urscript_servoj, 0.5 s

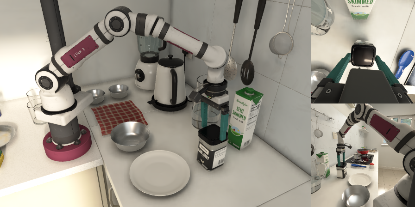R joints -11 47 68 -21 71 -58, 518 95 141, 8 0 -100, 76 -65 6, 77. Camera 555 -565 618, -29 81 -51, 94 34 0
servoj([-0.1873, 0.8186, 1.1829, -0.3593, 1.2431, -1.0130])
rq_move(10)

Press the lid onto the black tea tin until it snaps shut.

servoj([-0.1796, 0.8912, 1.0520, -0.3893, 1.3748, -1.0772])
rq_move(40)
